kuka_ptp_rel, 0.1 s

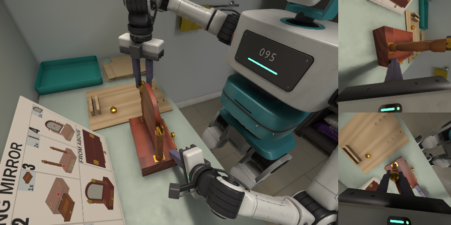R joints 110 48 -96 107 -75 95 16, 430 -215 1035, 1 0 -100, -68 73 -1, 31. L joints 19 17 -21 107 -109 88 37, 407 2 879, -2 -80 -60, -2 -60 80, 0. Torso joints 361. Base. Camera 576 244 1367, -35 -62 -70, -89 45 6

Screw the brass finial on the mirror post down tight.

R: PTP_REL {A1 -0.27, A2 0.12, A3 0.34, A4 0.06, A5 -0.17, A6 0.16, A7 -2.85}
R: GRIP(45.8)
